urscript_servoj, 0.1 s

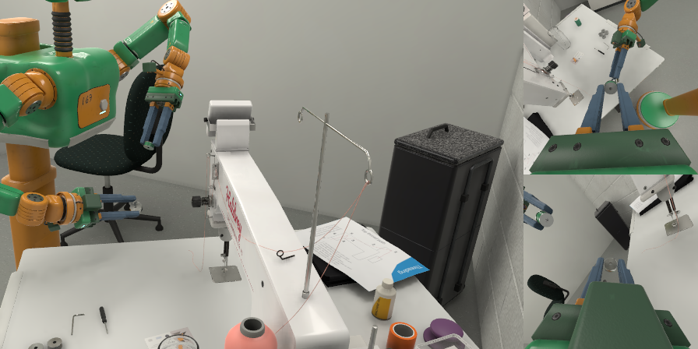R joints -37 56 8 113 137 -44 -52, 313 -141 886, 48 84 -25, 50 -50 -71, 26. L joints 139 29 -130 120 -25 25 -55, 313 -47 1019, 5 -68 -73, -99 9 -15, 24. Torso joints 767. Camera 889 -1088 1451, -25 88 -39, 95 30 7
servoj([-0.6464, 0.9795, 0.1437, 1.9724, 2.3867, -0.7595, -0.9092]) # right
rq_move(171) # right
servoj([2.4236, 0.5140, -2.2666, 2.0989, -0.4373, 0.4319, -0.9593]) # left
rq_move(179) # left
set_torso([0.767])

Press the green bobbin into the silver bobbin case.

servoj([-0.6294, 0.8590, 0.1172, 1.9558, 2.4787, -0.8226, -0.8661]) # right
rq_move(255) # right
servoj([2.4247, 0.5145, -2.2659, 2.0985, -0.4366, 0.4332, -0.9589]) # left
rq_move(255) # left
